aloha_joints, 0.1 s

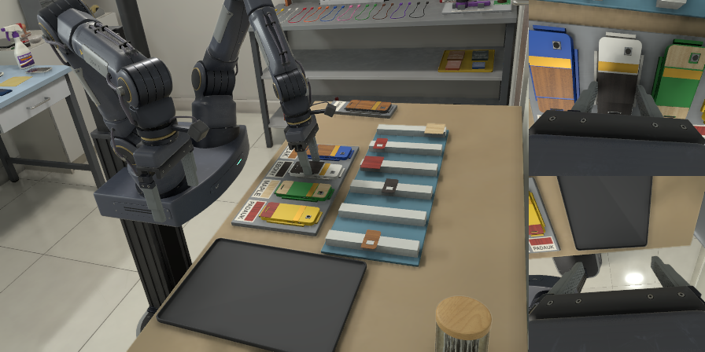R joints 8 2 -23 90 -17 78 -29, 340 -466 227, 0 0 -100, 1 -100 0, 110. L joints -35 41 -5 107 -31 38 55, 427 10 34, 15 0 -99, 1 -100 0, 61. Torso joints 482. Base. Camera 866 -1118 712, -40 77 -50, 91 38 -14
[-0.609, 0.718, -0.086, 1.872, -0.537, 0.668, 0.965, 0.56, 0.135, 0.029, -0.401, 1.572, -0.293, 1.364, -0.508, 1.00, 0.482, 0.000, 0.000, 0.000]

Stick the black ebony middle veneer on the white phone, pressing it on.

[-0.610, 0.722, -0.089, 1.869, -0.535, 0.668, 0.972, 0.69, 0.135, 0.029, -0.401, 1.572, -0.293, 1.364, -0.508, 1.00, 0.482, 0.000, 0.000, 0.000]
